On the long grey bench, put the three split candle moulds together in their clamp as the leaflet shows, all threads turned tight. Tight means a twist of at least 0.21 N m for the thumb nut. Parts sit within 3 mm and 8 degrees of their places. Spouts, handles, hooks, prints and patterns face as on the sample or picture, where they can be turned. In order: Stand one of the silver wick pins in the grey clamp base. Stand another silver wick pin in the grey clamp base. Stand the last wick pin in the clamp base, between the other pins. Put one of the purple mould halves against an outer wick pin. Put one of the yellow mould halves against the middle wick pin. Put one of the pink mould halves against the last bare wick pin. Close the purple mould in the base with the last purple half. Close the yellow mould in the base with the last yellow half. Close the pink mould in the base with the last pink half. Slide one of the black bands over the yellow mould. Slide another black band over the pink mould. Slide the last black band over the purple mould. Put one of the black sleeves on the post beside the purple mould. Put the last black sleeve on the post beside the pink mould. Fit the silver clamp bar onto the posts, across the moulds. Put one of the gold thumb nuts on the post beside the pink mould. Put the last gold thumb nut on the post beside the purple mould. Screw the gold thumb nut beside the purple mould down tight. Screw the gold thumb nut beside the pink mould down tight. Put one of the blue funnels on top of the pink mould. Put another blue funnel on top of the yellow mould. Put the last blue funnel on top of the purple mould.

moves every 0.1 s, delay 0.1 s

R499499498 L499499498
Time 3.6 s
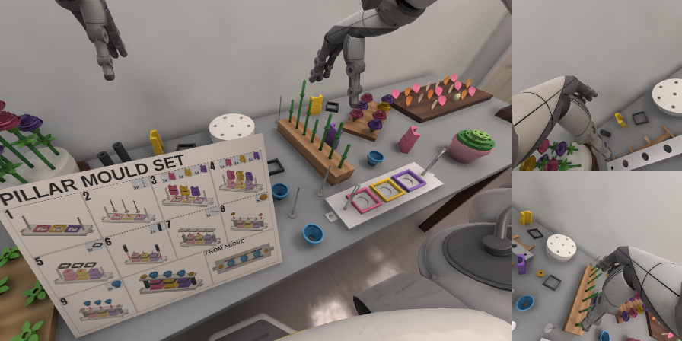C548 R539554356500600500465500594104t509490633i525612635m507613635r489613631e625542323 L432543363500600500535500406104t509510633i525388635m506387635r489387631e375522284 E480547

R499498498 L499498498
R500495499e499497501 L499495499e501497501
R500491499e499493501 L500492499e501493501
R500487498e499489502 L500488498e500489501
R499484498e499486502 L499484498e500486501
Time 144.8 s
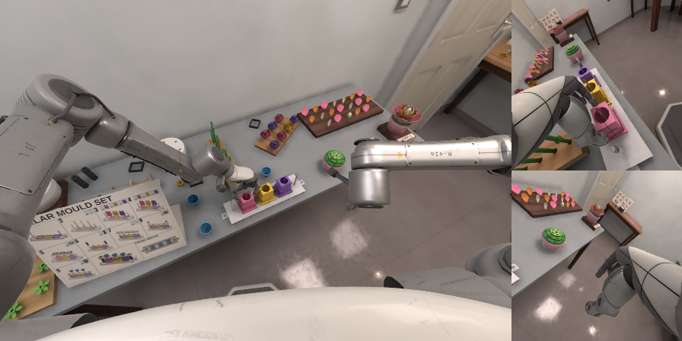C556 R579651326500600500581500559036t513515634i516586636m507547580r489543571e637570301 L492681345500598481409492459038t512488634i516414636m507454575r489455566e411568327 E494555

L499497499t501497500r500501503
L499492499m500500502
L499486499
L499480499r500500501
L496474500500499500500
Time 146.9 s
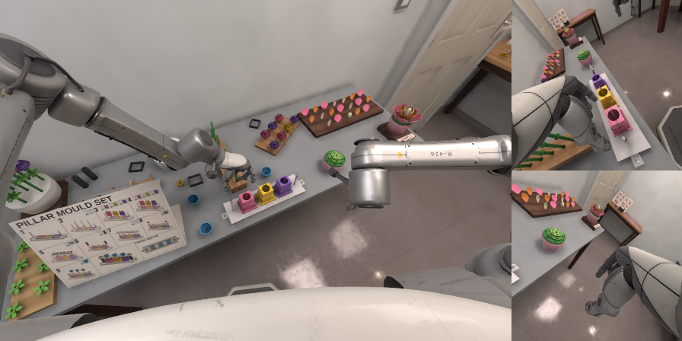C556 R579651326500600500581500559036t513515634i516586636m507547580r489543571e637570301 L487665347500598481411492455073t510502635i521395636m505432625r489457571e405552326 E494555

Li502496499m501482500
hold
L497499499t500497501i500502501m500500499
L490496501501498500500t501494501i500506501m500507500
L480492503501495500500t501491501i500509501m500511500
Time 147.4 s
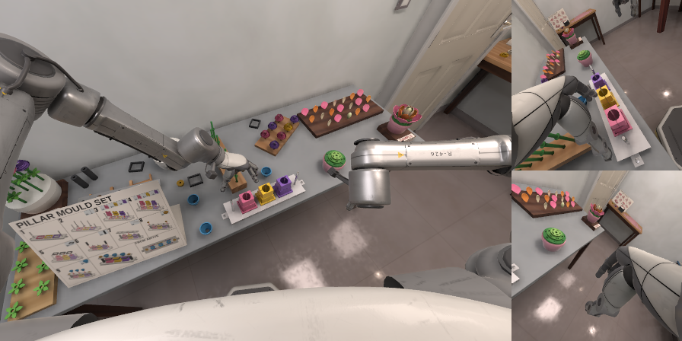C556 R579651326500600500581500559036t513515634i516586636m507547580r489543571e637570301 L486665347500598481411492455104t509510633i526388635m507388635r489457571e405552326 E494555

L467489509502491500500t502490500i500510500m500511500
L456489514502488500500t502491500i500509500m500511500
L449491516502486500500t501491500i500509499m500511500
L447494517502486500500t502491500i500509500m500505500
L447497517502485500500t501497500i500503500m500504500
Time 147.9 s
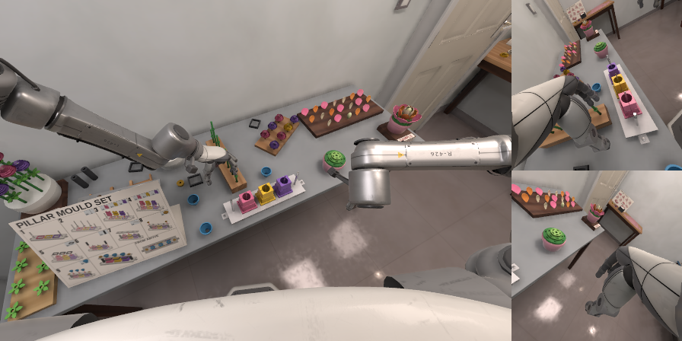C556 R579651326500600500581500559036t513515634i516586636m507547580r489543571e638570301 L468660354503599485421493439075t511496634i525403636m507406636r489457571e390548319 E494555

L447498517503485501500t500497500i500503500
L447501517503485501500i500500499
L447502518503486501500t500490500i500505500m500505499r500500498
L448504517502486501500t500499500i500501500m500501500r499500500
L448505517502485501500t500496499i500504500m500502499
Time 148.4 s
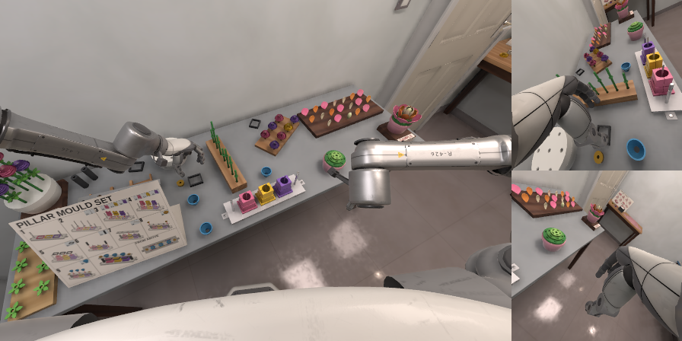C556 R579651326500600500581500559036t513515634i516586636m507547580r489543571e638570301 L440660364506599491440496420063t512489634i525409635m507410635r489457571e374550306 E494555

L449506518502485501500t500503500i500499500m500498501r500500501
L449507517503485502500m500498500
L449509517503486502500
L449510517502486502500
L450511517502486502500
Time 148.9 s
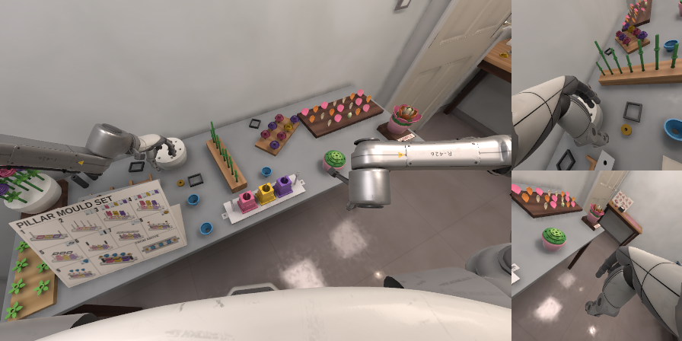C556 R579651326500600500581500559036t513515634i516586636m507547580r489543571e638570301 L412664374506600496464498407062t512488634i525410636m507410635r489457571e366555297 E494555

L450513517502485502500
L451515517502486502500
L452516517502486503500
L453520516502486503500
L456523516502487502500
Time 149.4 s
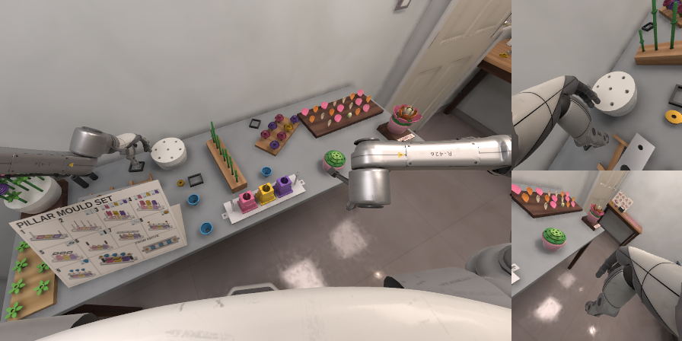C556 R579651326500600500581500559036t513515634i516586636m507547580r489543571e638570301 L385672384504600499490499400063t512489634i525410636m507410635r489457571e365564295 E494555

L461528514502489502500
L468530512502490503500
L480527507501493502500
L491520503
L499510500501499501500
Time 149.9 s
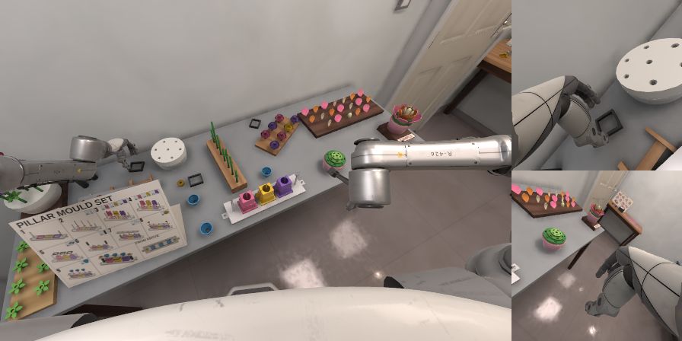C556 R579651326500600500581500559036t513515634i516586636m507547580r489543571e638570301 L365687391501600501510501400063t512489634i525410636m507410635r489457571e372582297 E494555

L501503499
L501499499
hold
hold
hold
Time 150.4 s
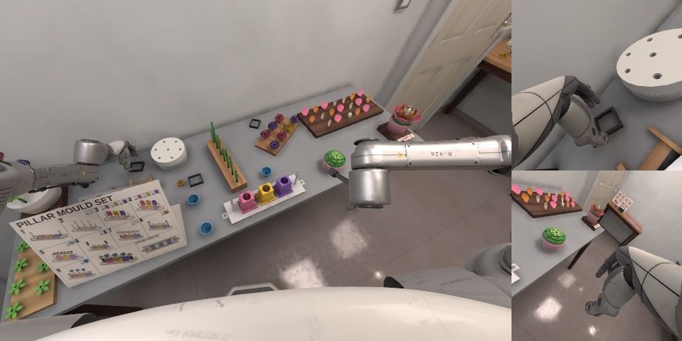C556 R579651326500600500581500559036t513515634i516586636m507547580r489543571e638570301 L364690392500600502510502401063t512489634i525410636m507410635r489457571e374586297 E494555

L502499499
hold
hold
hold
L501507498
L501514498500501501500
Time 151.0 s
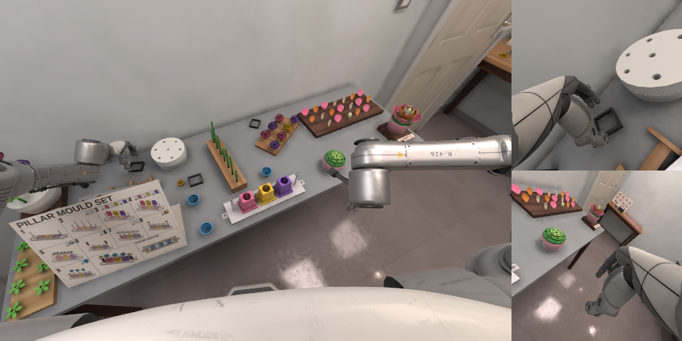C556 R579651326500600500581500559036t513515634i516586636m507547580r489543571e638570301 L365690392500600502510502401063t512489634i525410636m507410635r489457571e374586297 E494555

L501517498
L500514499
L501508499
hold
hold
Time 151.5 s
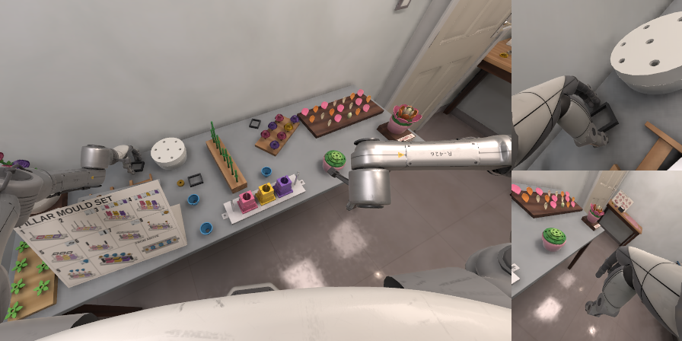C556 R579651326500600500581500559036t513515634i516586636m507547580r489543571e638570301 L365697392500600501509501400063t512489634i525410636m507410635r489457571e379594297 E494555

hold
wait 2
Lt500497500i500503500m500503500
Lt501496500i500505500m500505500
Lt501495500
Lt501496500i500505500m500505500
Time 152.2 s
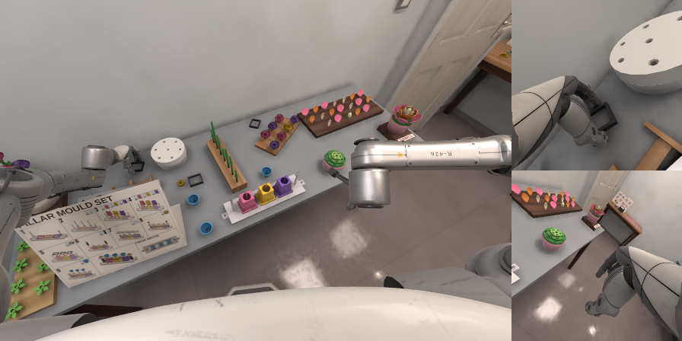C556 R579651326500600500581500559036t513515634i516586636m507547580r489543571e638570301 L365697392499600502510502400057t513486634i525413636m507413635r489457571e379594297 E494555

Lt501496500i500505500m500505500
Lt501496500i500505500m500505500
Lt501496500i500505500m500505500
Lt500500499i500501500m501500500
Lt500494499i500502499m500502499r500500499
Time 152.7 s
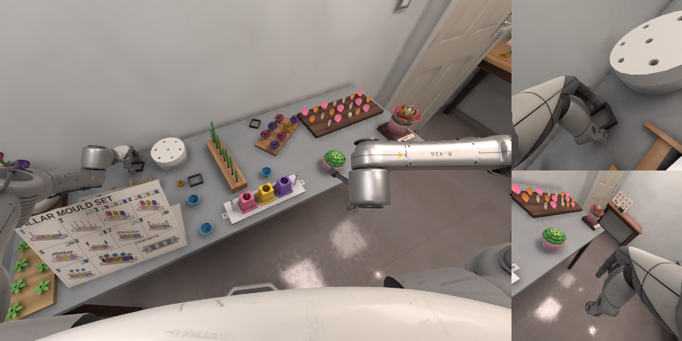C556 R579651326500600500581500559036t513515634i516586636m507547580r489543571e638570301 L365697392499600502510502400048t513483634i525419636m507419635r489457571e379594297 E494555

Lt501488498i500505499m500504499r500500497
Lt501484498i499507499m499506498
Lt501486498r500500497
Lt501486498i499508499m500508498r500500497
Lt501486498r500500497
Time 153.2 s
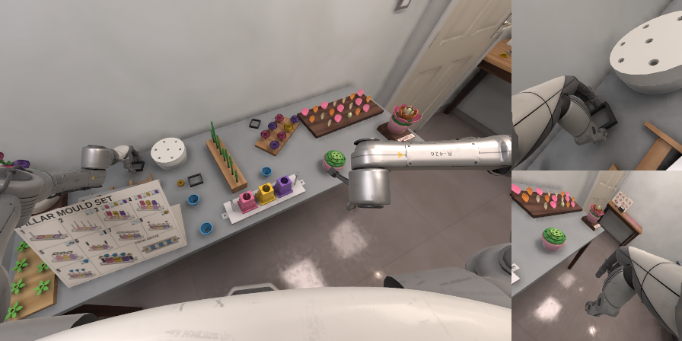C556 R579651326500600500581500559036t513515634i516586636m507547580r489543571e638570301 L365697392499600502510502400046t513481634i525419635m506419635r489456568e379594297 E494555

Lt501486498r500500497
Lt501485498m500507499r500499497
Lt501485498r500499497
Lt501485498r500499497
L500494498t501485498
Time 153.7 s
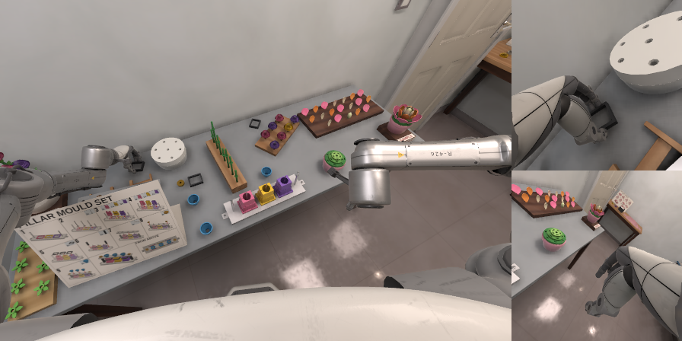C556 R579651326500600500581500559036t513515634i516586636m507547580r489543571e638570301 L365697392499600502510502400045t513481634i525419635m507419635r489455563e379594297 E494555

L500487498t501485498r500499498
L504476497500501500500t501485498
L509465495500504500500t501485498r500499499
L517459493500510500500t501485498r500499499
L528459490499516500500t501485498
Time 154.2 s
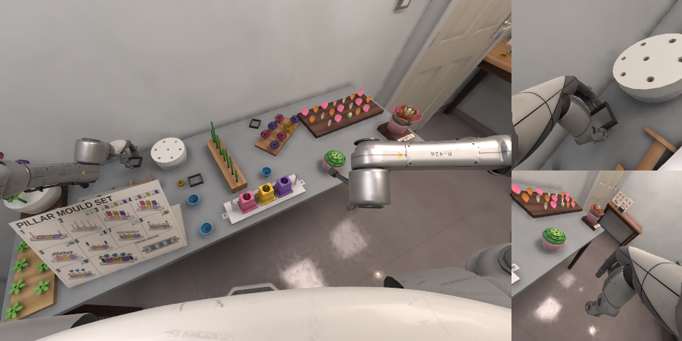C556 R579651326500600500581500559036t513515634i516586636m507547580r489543571e638570301 L367686391499600502505502400045t513481634i525419635m507419635r489454561e372584296 E494555

L537462488499520499500t501485497
L543467487499523499500t501485497
L547472486499526499500t501485497
L549475486499527499500t501485498
L549478485499528499500t501486498
